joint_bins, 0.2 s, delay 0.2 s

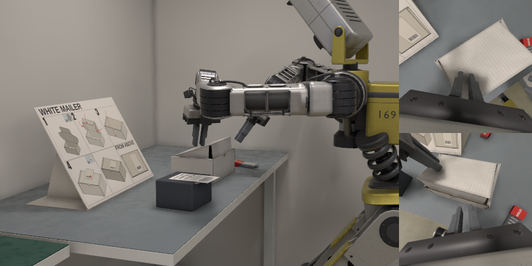R joints 107 49 -106 137 -118 64 68, 397 -98 888, 51 27 -82, 47 -88 0, 14. L joints 88 24 -81 93 -98 81 22, 497 21 888, 22 -23 -95, -72 -69 0, 13. Torso joints 298. Base. Camera -100 1567 1143, 36 -92 -14, -93 -36 -1

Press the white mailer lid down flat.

128 128 128 128 128 128 128 32 125 127 126 131 124 125 133 32 128 128 128 128
